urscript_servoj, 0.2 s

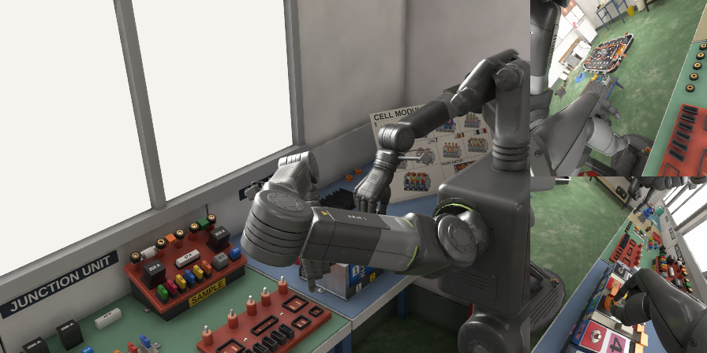R joints 112 39 -108 121 110 -42 -15, 341 -27 995, -1 -1 -100, 3 100 -1, 1, tips 15 35 124, 16 58 125, 6 44 74, -10 40 66, -21 39 59. L joints 141 61 -129 127 125 -115 -155, 248 332 1055, 0 0 -100, 83 -56 0, 20, tips 15 -22 124, 15 -71 126, 7 -43 74, -10 -40 66, -22 -39 59. Torso joints 288. Base. Camera -412 1020 1724, 68 -61 -41, -69 -72 -8
servoj([1.9612, 0.6888, -1.8877, 2.1165, 1.9163, -0.7384, -0.2604]) # right
rq_move(253) # right
set_thumb([0.015, 0.035, 0.124]) # right
set_index([0.016, 0.058, 0.125]) # right
set_middle([0.006, 0.044, 0.074]) # right
set_ring([-0.010, 0.040, 0.066]) # right
set_little([-0.021, 0.039, 0.059]) # right
servoj([2.4673, 1.0608, -2.2596, 2.2223, 2.1886, -2.0123, -2.7082]) # left
rq_move(202) # left
set_thumb([0.015, -0.022, 0.124]) # left
set_index([0.015, -0.071, 0.126]) # left
set_middle([0.007, -0.043, 0.074]) # left
set_ring([-0.010, -0.040, 0.066]) # left
set_little([-0.022, -0.039, 0.059]) # left
set_torso([0.288])
set_base([0.000, 0.000, 0.0000])

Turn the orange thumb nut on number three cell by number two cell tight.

servoj([1.8112, 0.6330, -1.7326, 1.9535, 2.1492, -0.9934, -0.8051]) # right
rq_move(252) # right
servoj([2.4664, 1.0608, -2.2601, 2.2219, 2.1879, -2.0121, -2.7088]) # left
rq_move(201) # left
set_index([0.015, -0.072, 0.126]) # left
set_little([-0.021, -0.039, 0.059]) # left
set_base([0.000, 0.000, 0.0001])
